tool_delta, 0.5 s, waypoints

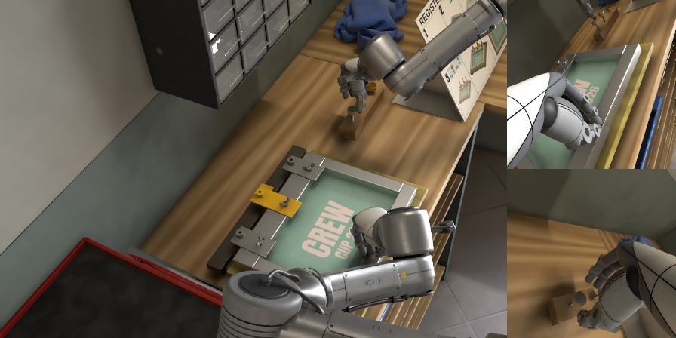R 134 1023 1159, 0 100 0, -27 0 96, 44, tips 14 21 134, 25 81 135, 7 81 135, -11 43 72. L 136 1048 735, 0 100 1, 36 1 -93, 0, tips 18 -46 133, 24 -56 134, 6 -58 134, -11 -61 131. Base. Camera 1926, -8 73 68, 99 11 0

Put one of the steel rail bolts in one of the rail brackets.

R505502522500500500501t500500500i500500500m500500500r500500500 L499501511499500500501t499500500i500499500m501500500r500499500 B500500500
